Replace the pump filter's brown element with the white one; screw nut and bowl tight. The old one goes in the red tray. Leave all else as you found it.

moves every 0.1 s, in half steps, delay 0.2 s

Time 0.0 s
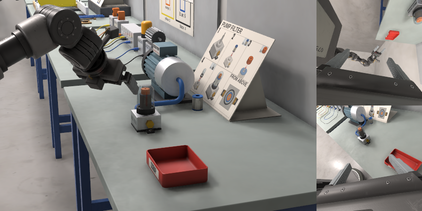C519 R470592568524563574593507464110e400567489 L406545651521563425597493521110e400525760

hold
B505500500
B516500500
B531500500
B545500500
B556500500
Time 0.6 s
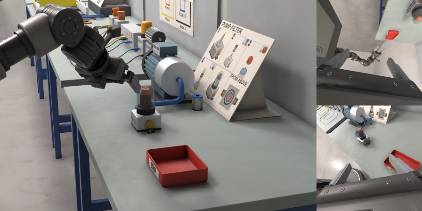C519 R477591569524562574593507464110e406567491 L413544653521563425597492521110e406525761

B560500500
B560500500
B553500500
B541500500
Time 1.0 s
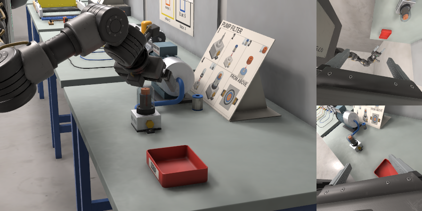C519 R502593576524563574593507464110e429567497 L438545659521563425598493521110e429525767

B527500500
B512500500
hold
hold
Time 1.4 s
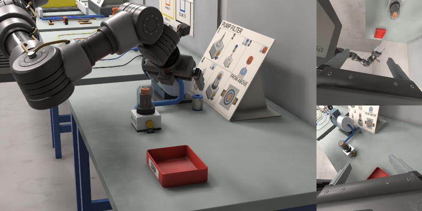C519 R512593578523563574593508464110e441567499 L448545661521563425598493521110e441525770

hold
hold
L508504502502502500500
L511518496510508494500
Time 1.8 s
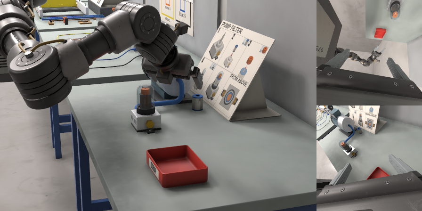C519 R511592578524563574593507464110e441567499 L447545661521563425597493521110e441525770

L521534489521514489500
L537556482535524484500
L551574477544534480500e532468434
L559586477548540478500e530462425
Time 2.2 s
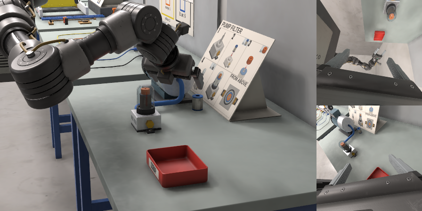C519 R510592578524563574593507464110e441567499 L451551659518571433598484510110e445523763

L561588477548544480493e526454418
L558588479547546482500e528462406
L560590479546548486483e524460397
L563594478545550490500e527474385
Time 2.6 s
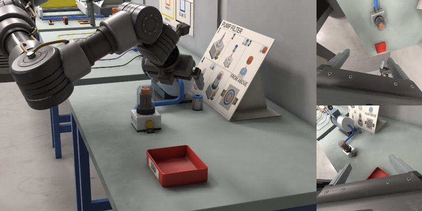C519 R511592578524563574593507464110e441567499 L463569655511589455592474472103e451516747

L568596475543552492490e527488375
L566598474540554495500e519490365
L563594476537552499493e511496359
L556588480533548500500
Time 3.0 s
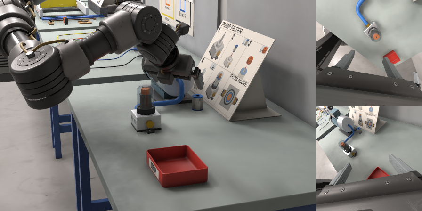C519 R511592578524563574593507464110e441567499 L476589650504598481574484434083e456512722

L545580484526542502500
L525560489516530502500
L511540496506518499500
L501520502
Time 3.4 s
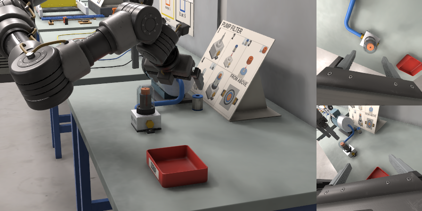C519 R511592577524563574593507464110e441567499 L486605646499600500551500414076e458516699

hold
hold
hold
hold
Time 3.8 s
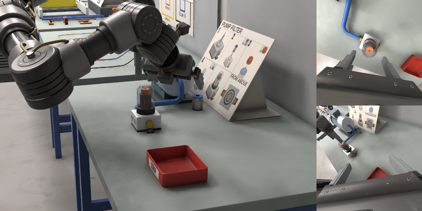C519 R511592578524563574593507464110e441567499 L486608647500600500548500412076e459518699

hold
L500516500
L500534500500500500496
L502556499
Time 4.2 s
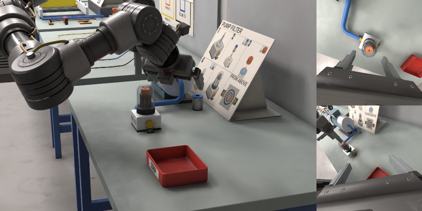C519 R511592578524563574593507464110e441567499 L486610646500600500548500412076e459518699

L502568499500500500494
L500572500
L500564502
L500546502
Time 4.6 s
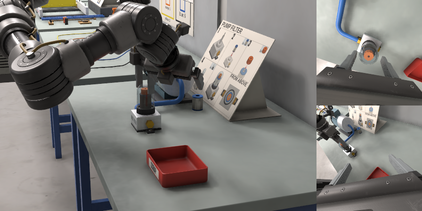C519 R511592578524563574593507464110e441567499 L486622646500600500548500412070e462527698

L500528500
L500512500
hold
hold
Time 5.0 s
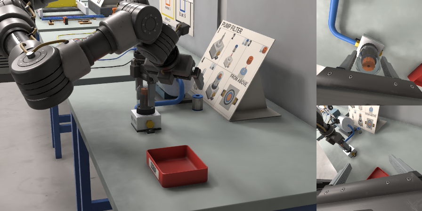C519 R511592578524563574593507464110e441567499 L486629646500600500548500412070e463532697

L498498500500500500460
L500498500500500500460
L500500500500500500460
L500500500500500500460
L502500499500494500490
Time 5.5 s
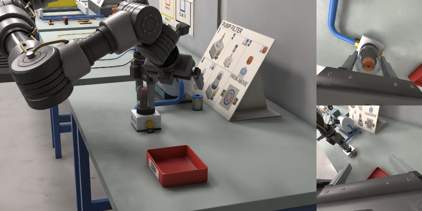C519 R511592578524563574593507464110e441567499 L486628647500600500548500412057e463532697

L502500499500456500490
L502498499500414500490
L502498499500390500500
L500498498500384500500
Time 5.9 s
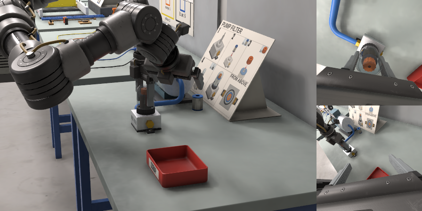C519 R511592578524563574593507464110e441567499 L486628646500600500563500423057e463534698

L500498500500384500500e505520505
L500498500500388500500e502508500
L498498500500390500500e500500500
L498498500500388500500e500500500
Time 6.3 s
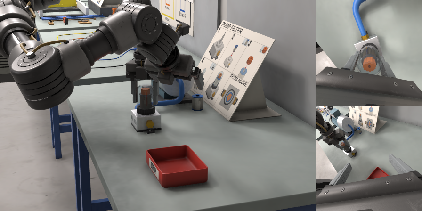C519 R511592578524563574593507464110e441567499 L486628646500600500600500492057e464538700

L498498500500388500500e499496496
L496496499500388500500e500500500
L496496499500388500500e499496496
L494496499500388500500
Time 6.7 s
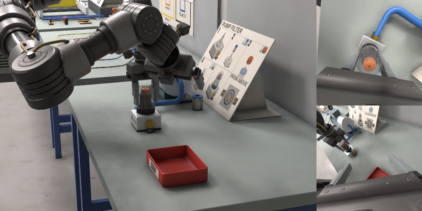C519 R511592578524563574593507464110e441567499 L487628646500600500576500565057e464538700

L494496499500388502500e500498500
L494496499500388502500e499492498
L495496497500390502500e499494498
L493496496500388502500e499498496
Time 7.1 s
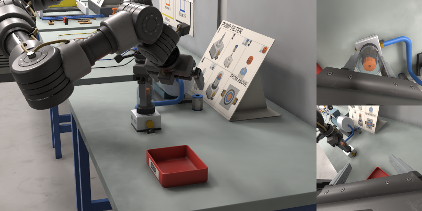C519 R511592578524563574593507464110e441567499 L487628647500600500496500600057e464537700

L493496494500388502500e500504498
L493496494500388502500e499496496
L493494494500386502500e500502498
L496494493500388502500e499498496
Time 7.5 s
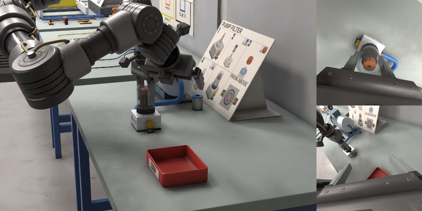C519 R511592578524563574593507464110e441567499 L487628647500600500433500575057e464537700

L496494493500388502500e499498496
L496494493498388501500e499494498
L498494491500386502500e500502500
L498494491500388500500e499498496
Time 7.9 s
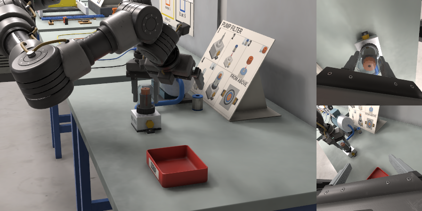C519 R511592578524563574593507464110e441567499 L486628647500600500400500505057e464537700

L498494491498390500500e499494498
L500494492498388500500e499494498
L500492492500388500500e501508502
L501492494498396500500e503516503
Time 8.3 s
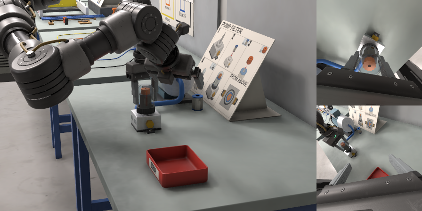C519 R511592578524563574593507464110e441567499 L486628647500600500434500425057e464537700

L501494494498432500500
L501494494498472500500
hold
hold
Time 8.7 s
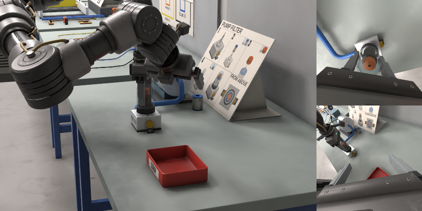C519 R511592578524563574593507464110e441567499 L486628647500600500478500402057e465540700

hold
L501494494500500500510
L501494494498500500509
hold
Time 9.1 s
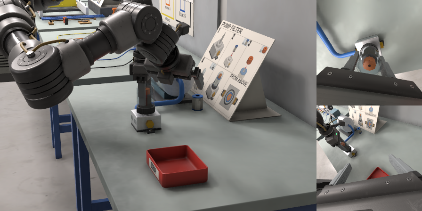C519 R511592578524563574593507464110e441567499 L486628647500600500479500402057e465540700

hold
L499500504500526500500
L500500502500570500500
L500500500500606500500
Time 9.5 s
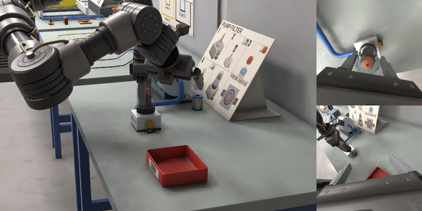C519 R511592578524563574593507464110e441567499 L486627646500600500473500404066e465539700

L500500500500618500500e494470492
L500500500500618500500
L500500502500618500500
L500500502500616500500e491468488
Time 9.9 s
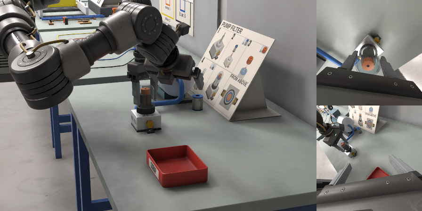C519 R511592578524563574593507464110e441567499 L486627646500600500419500442066e464534699

L500500502500618500500
L500498500498618500500
L498500500498618500500e495484497
L500500502500616500500e497492497
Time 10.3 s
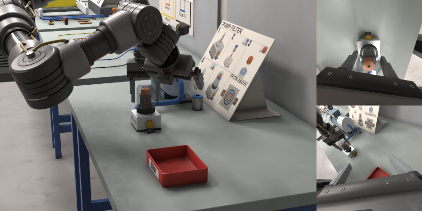C519 R511592578524563574593507464110e441567499 L486627646499600500402499521066e462528696

L500500502500616500500e497494495
L500500500500618500500e500500500
L500500500499618498500e501502502
L500500500498616500500e501502502
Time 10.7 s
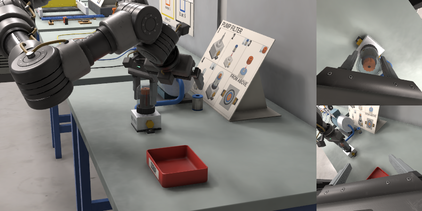C519 R511592578524563574593507464110e441567499 L486627646499600500449500586066e461527695

L500500502500618500500e500500500
L500500502500618500500e500502498
L500500500500618500500e498496500
L500500500500618500500e500500502
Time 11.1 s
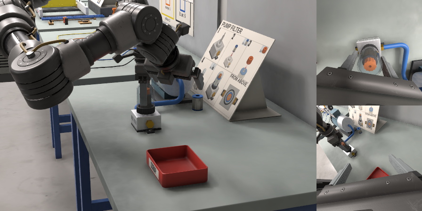C519 R511592578524563574593507464110e441567499 L486627646500600500530500595066e461527695

L500500500498618500500e501502502
L500502502498618500500e501502502
L500500502500618500500e500498502
L498500501500618500500e500502500
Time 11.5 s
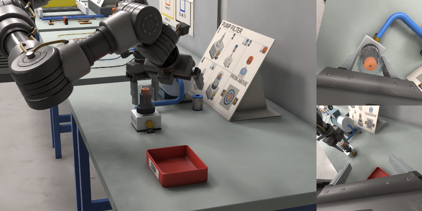C519 R511592578524562574593507464110e441567499 L486627646500600500591501542066e461527696

L498500500500616500500e500500500
L500500500500618500500e501502504
L500500500500618500500
L500500502500592500500
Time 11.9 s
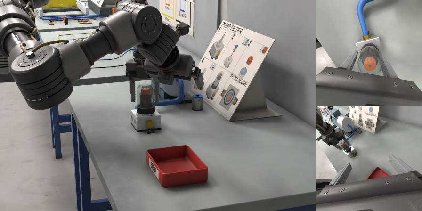C519 R511592578524562574593507464110e441567499 L486628646500600500587500451066e461527696

L500500502500548500500
hold
hold
L500500500500500500460
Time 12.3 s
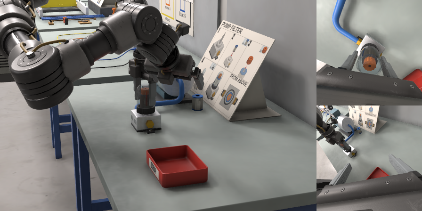C519 R511592578524563574593507464110e441567499 L486628647500600500560500420066e461525694

L500500500500500500460
L500500500500500500460
L500500500500500500460
L500500500500500500490
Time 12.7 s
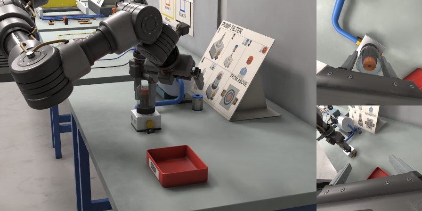C519 R511592578524563574593507464110e441567499 L486628647500600500560500420058e461526694

L500500500500500500490
L500498500500474500490
L500498500500430500500
L500498500500396500500
L498498501500384500500
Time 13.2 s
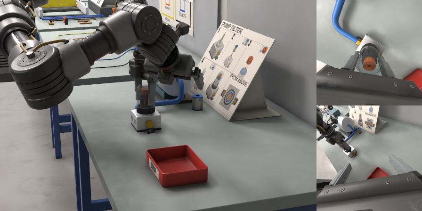C519 R511592578524563574593507464110e441567499 L486628646500600500569500428057e461527695

L498498501500382500500
L498498501500382500500
L498496501500384500500
L496496501500382500500
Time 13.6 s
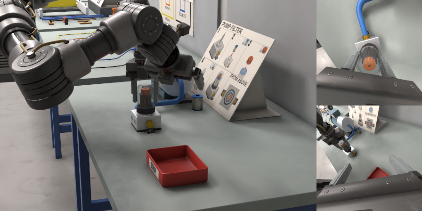C519 R511592578524563574593507464110e441567499 L486628646500600500599500510057e463533699

L496496501500382500500e503514503
L496496501500382500500e501506502
L494496501500380500500e500500500
L494496501500382500500e499494498
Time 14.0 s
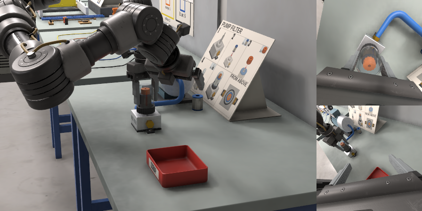C519 R511592578524563574593507464110e441567499 L487628646500600500559500581057e464537700

L494496501500382502500e499494498
L494496501500382502500e499494498
L492494498500382502500
L492494498500382502500e500500498
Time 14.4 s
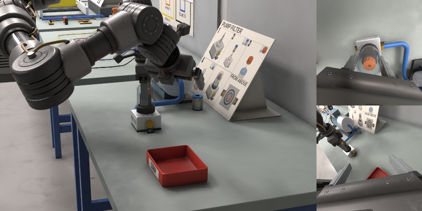C519 R511592578524563574593507464110e441567499 L487628647500600500490500599057e464537700

L492494498500384502500e500498500
L493494496500384502500e499492498
R496498499 L495494497500382502500e499494498
L495494497500382502500e499494498
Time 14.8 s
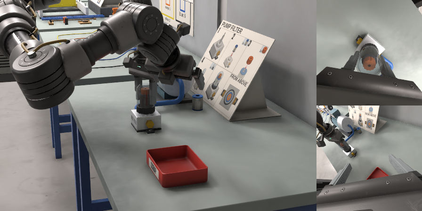C519 R511592578524563574593507464110e441567499 L487627647501600500420500559057e464537700

L495494495500382502500e499494498
L495494495500382502500e500500500
L497492495498384501500e500498500
L497492495498382501500e500500500
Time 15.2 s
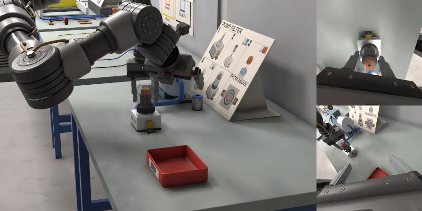C519 R511592578524563574593507464110e441567499 L486627647500600500402500480057e464537700

L497492495498384500500e500498502
L499492496498384500500e501504504
L499492496498406500500e501506502
L499492498498450500500
